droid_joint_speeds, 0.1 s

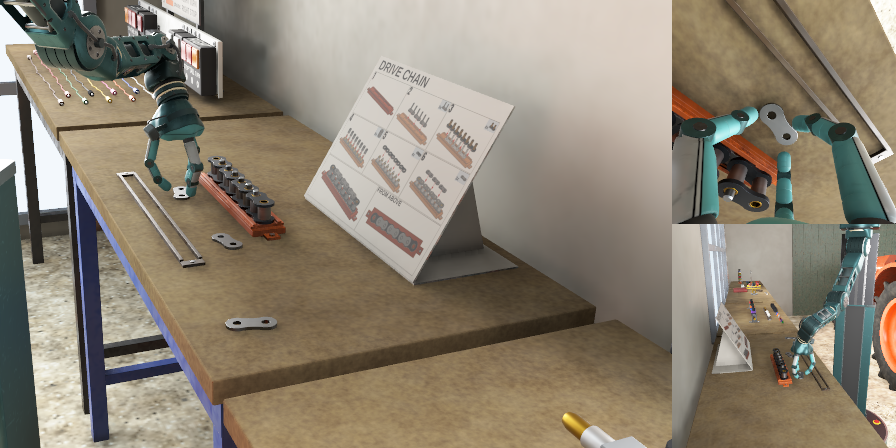R joints 16 39 45 -35 -104 -62, 508 -187 23, 0 0 -100, 73 69 0, 55, tips 0 -43 152, 18 10 152, -38 22 152. Torso joints 743. Base. Camera -1065 -529 551, 94 2 -35, 4 -100 4

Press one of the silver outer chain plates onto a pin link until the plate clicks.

[-0.01, 0.00, -0.08, 0.01, 0.06, 0.06, 0.68, 0.000, 0.026, 0.000, -0.018, -0.006, -0.003, 0.023, -0.013, 0.000, 0.000, 0.000, 0.000, 0.00]
